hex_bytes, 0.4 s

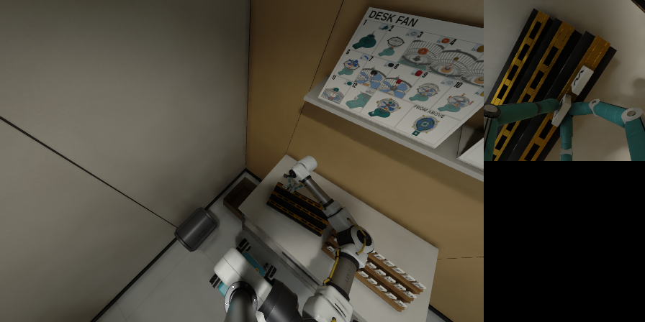R 325 989 435, -2 100 -2, 53 3 84, 11, tips 0 -14 199, 6 8 198, -8 8 198. Base. Camera 1128, 0 83 55, 100 0 0

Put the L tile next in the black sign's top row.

6A177B60A7DF80682BB818007558018B885580A74A84D80A800800800
